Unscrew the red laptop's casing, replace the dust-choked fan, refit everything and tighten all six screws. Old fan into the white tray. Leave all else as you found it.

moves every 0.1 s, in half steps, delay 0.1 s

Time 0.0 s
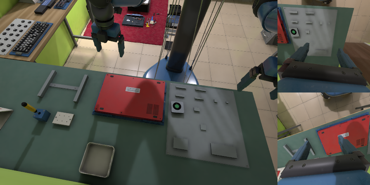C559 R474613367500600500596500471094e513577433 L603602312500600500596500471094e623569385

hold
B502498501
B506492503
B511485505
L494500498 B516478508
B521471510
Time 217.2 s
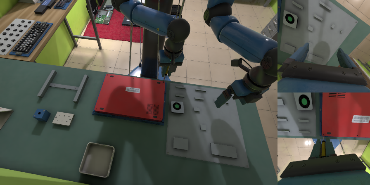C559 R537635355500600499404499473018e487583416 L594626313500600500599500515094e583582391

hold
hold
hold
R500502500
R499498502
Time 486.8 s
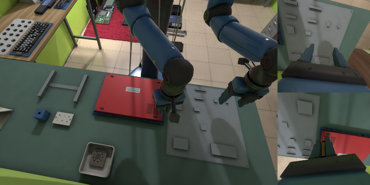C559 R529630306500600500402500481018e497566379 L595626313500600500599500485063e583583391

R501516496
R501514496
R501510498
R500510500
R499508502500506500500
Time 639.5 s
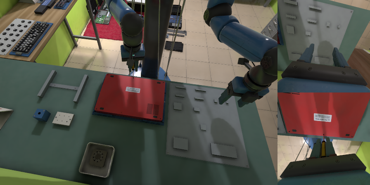C559 R498633360500600500401500488018e472586435 L595626313500600500599500485063e583583391

hold
hold
R499502502
R500504500
R500504500
R500502500
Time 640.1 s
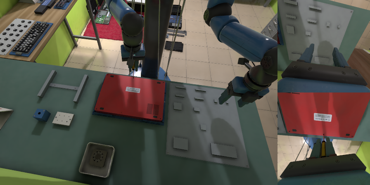C559 R499634360500600500401500488018e472586435 L595626313500600500599499485063e583583391

hold
hold
R500500500
R500496500
hold
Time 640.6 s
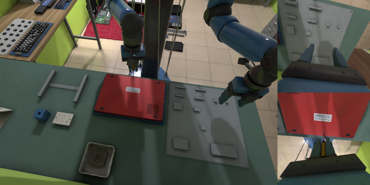C559 R499634360500600500401500488018e472586435 L595626313500600500599499485063e583583391

R500496500
hold
R500500500
hold
R500502500
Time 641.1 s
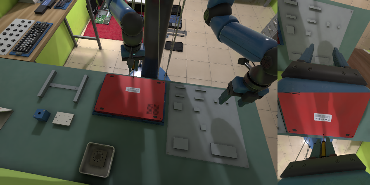C559 R499633360500600500401500488018e472586435 L595626313500600500599499485063e583583391

R500504500
R500504500
hold
hold
R500500500
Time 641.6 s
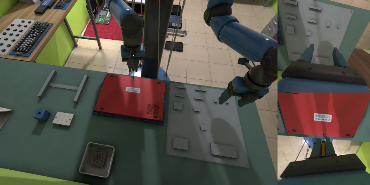C559 R498634360500600500401500488018e472586435 L595626313500600500599499485063e583583391

R500496500
hold
R500496500
hold
hold
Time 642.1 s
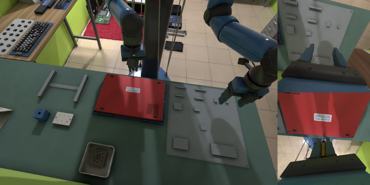C559 R498633360500600500401500488018e472586435 L595626313500600500599499485063e583583391

R500502500
hold
R500504500
hold
R502502501
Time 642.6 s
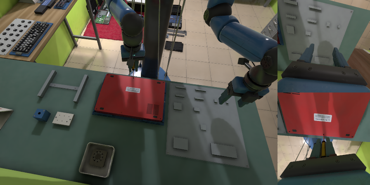C559 R498634360500600500401500488018e472586435 L595626313500600500599499485063e583583391

hold
hold
hold
R499500502
R499498502
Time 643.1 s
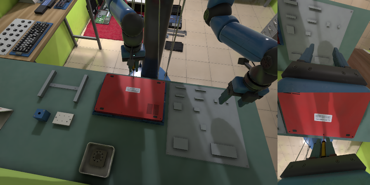C559 R499634360500600500401500488018e472586435 L595626313500600500599500485063e583583391

R499496502
hold
hold
hold
R499500502
R499502502
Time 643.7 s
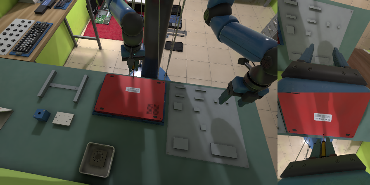C559 R499633360500600500401500488018e472586435 L595626313500600500599499485063e583583391

R500502500
R500502500
R500502500
hold
hold
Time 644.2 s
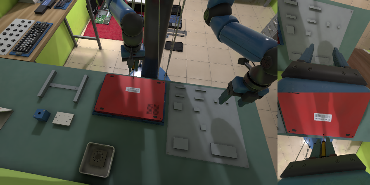C559 R498634360500600500401500488018e472586435 L595626313500600500599499485063e583583391

R500500500
R500498500
R500494500
R500492500
R500490500
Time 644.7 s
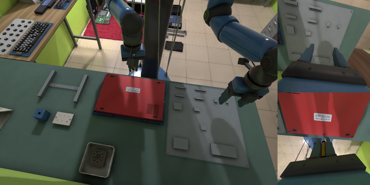C559 R498633360500600500401500488018e472586435 L595626313500600500599499485063e583583391

R500490500
R500492500
hold
hold
hold
R472496484500510500500
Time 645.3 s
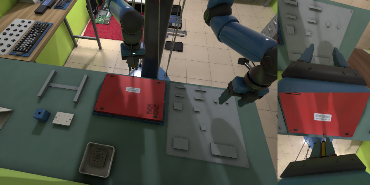C559 R498631360500600500401500488018e472586435 L595626313500600500599499485063e583583391

R444492467500520500500
R425494455500526500500
R415498449499530502500
R410500445499532502500
R410498445499530502500
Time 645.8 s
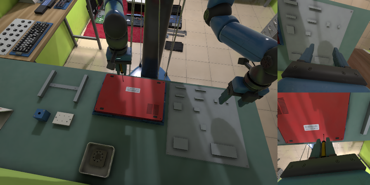C559 R481630350501600500401501510018e474586427 L595626313500600500599500485063e583583391

R409498446499530502500
R409498446499532502500
R410498445499532502500
R410500445499532502500
R409500446499532502500
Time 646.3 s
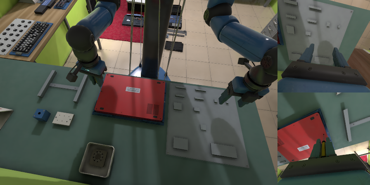C559 R459630336500600500407500536018e471584414 L595626313500600500599500485063e583583391

R409498446499530502500
R410498445500530500500
R412498445500532500500
R412502445499532502500
R415508449499530502500
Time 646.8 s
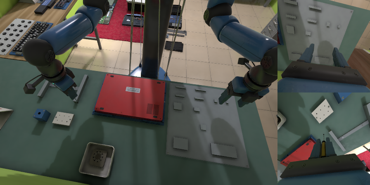C559 R434630321501600500422500562018e461577396 L595626313500600500599500485063e583583391

R427512456499526502500
R444512467497520501500
R471508482497510501500
hold
hold
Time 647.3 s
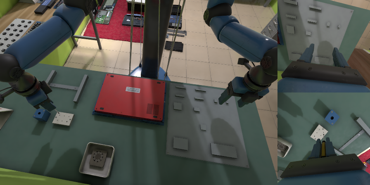C559 R417633310500600500436500577018e451568383 L595626313501600500599499485063e583583391

R504498501500500500500
hold
hold
R496506499
R494510498
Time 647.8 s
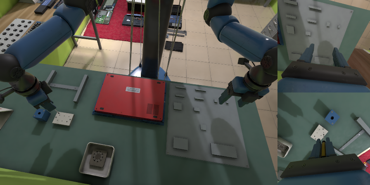C559 R417633310500600500436500577018e451568383 L595626313500600500599499485063e583583391

R496510499
R500508500
R500506500
R500504500
R500504500
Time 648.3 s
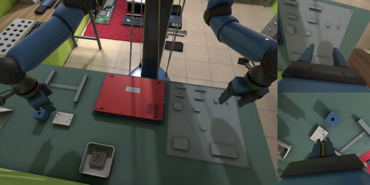C559 R416636310500600500436500577018e450568382 L595626313500600500599499485063e583583391

hold
R500502500
R500502500
hold
hold
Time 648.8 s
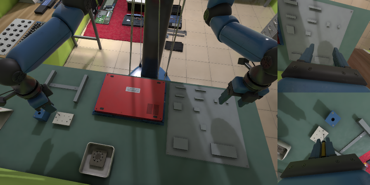C559 R416637310500600500436500577018e450567382 L595626313500600500599500485063e583583391

R500500500
R500496500
hold
R501496503
hold
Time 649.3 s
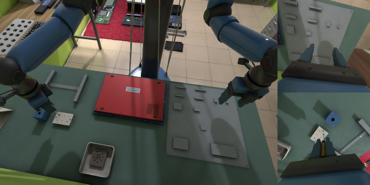C559 R416636310500600500436500577018e450568382 L595626313500600500599499485063e583583391

hold
R500502500
hold
R500502500
R500504500
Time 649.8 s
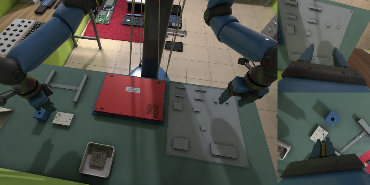C559 R416637310500600500436500577018e450568382 L595626313500600500599499485063e583583391

hold
hold
R502500501
R502496501
hold
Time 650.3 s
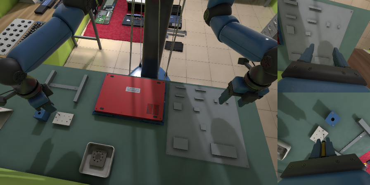C559 R416637310500600499436500577018e450568382 L595626313500600500599499485063e583583391

R500496500
hold
hold
R499502502
hold
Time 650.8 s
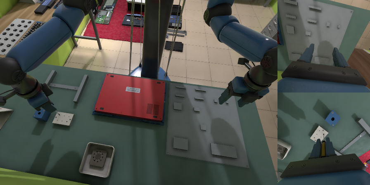C559 R416636310500600500436500577018e450568382 L595626313500600500599499485063e583583391

R502504501
hold
R500502500
hold
hold
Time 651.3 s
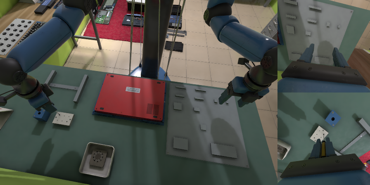C559 R416637310500600499436500577018e450568382 L595626313500600500599500485063e583583391

R499500502
R499496502
hold
R500496500
hold
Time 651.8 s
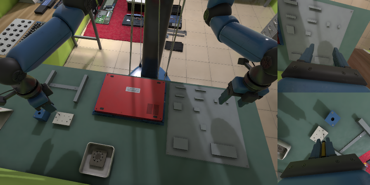C559 R416636310500600500436500577018e450568382 L595626313500600500599499485063e583583391

hold
R500500500
R500502500
R500504500
R502504501
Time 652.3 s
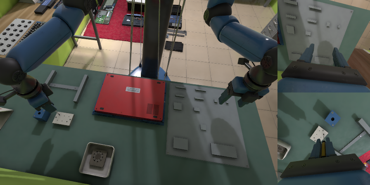C559 R416637310500600500436500577018e450568382 L595626313500600500599499485063e583583391

hold
hold
R499502502
hold
hold
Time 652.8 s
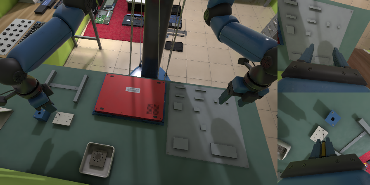C559 R416637310500600499436500577018e450568382 L595626313500600500599500485063e583583391

R500500500
R500498500
R500496500
R500492500
R502490501
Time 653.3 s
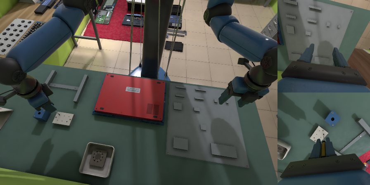C559 R416636310500600500436500577018e450568382 L595626313500600500599499485063e583583391

R502488501
R500492500
hold
hold
R502494501
R504490501
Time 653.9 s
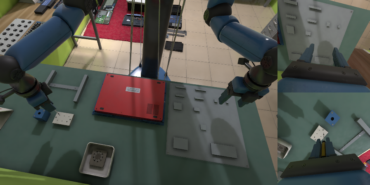C559 R416635310500600500436500577018e450568382 L595626313500600500599499485063e583583391

hold
hold
hold
hold
R496506500
R494510500
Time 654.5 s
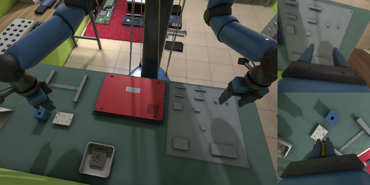C559 R417634310500600500436500577018e450568383 L595626313500600500599499485063e583583391

R496510499
R498508499
R500506500
R500504500
hold
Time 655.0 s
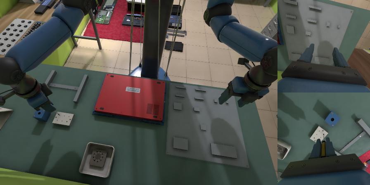C559 R416636310500600500436500577018e450568382 L595626313500600500599499485063e583583391

R500502500
hold
hold
hold
hold
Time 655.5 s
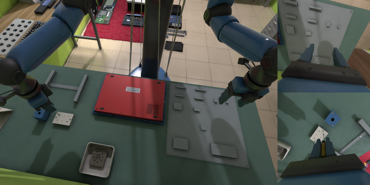C559 R416637310500600500436500577018e450567382 L595626313500600500599499485063e583583391

hold
hold
R501500498
hold
hold
